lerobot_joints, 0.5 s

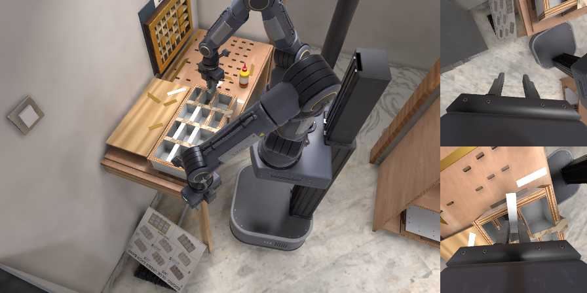R joints -53 45 -55 121 27 35 105, 378 -159 947, 0 -1 -100, -86 52 -1, 17. L joints 77 -3 40 116 -17 55 -65, 279 425 1051, 0 -1 -100, -58 -81 1, 40. Torso joints 583. Base. Camera 151 770 1879, 12 -55 -83, -98 -19 -2
{"right_j1.pos": -52.9, "right_j2.pos": 44.9, "right_j3.pos": -55.4, "right_j4.pos": 120.9, "right_j5.pos": 26.8, "right_j6.pos": 35.2, "right_j7.pos": 104.8, "right_grip.pos": 15, "left_j1.pos": 77.4, "left_j2.pos": -2.6, "left_j3.pos": 39.5, "left_j4.pos": 116.3, "left_j5.pos": -17.1, "left_j6.pos": 54.7, "left_j7.pos": -64.9, "left_grip.pos": 36, "t1.pos": 583.4, "forward.pos": 0.0, "left.pos": 0.0, "turn_left.pos": 0.0}

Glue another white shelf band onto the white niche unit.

{"right_j1.pos": -63.8, "right_j2.pos": 51.5, "right_j3.pos": -46.7, "right_j4.pos": 115.2, "right_j5.pos": 27.9, "right_j6.pos": 37.8, "right_j7.pos": 108.8, "right_grip.pos": 10, "left_j1.pos": 77.4, "left_j2.pos": -2.6, "left_j3.pos": 39.5, "left_j4.pos": 116.3, "left_j5.pos": -17.0, "left_j6.pos": 54.7, "left_j7.pos": -65.0, "left_grip.pos": 36, "t1.pos": 583.4, "forward.pos": -0.1, "left.pos": 0.0, "turn_left.pos": 0.0}
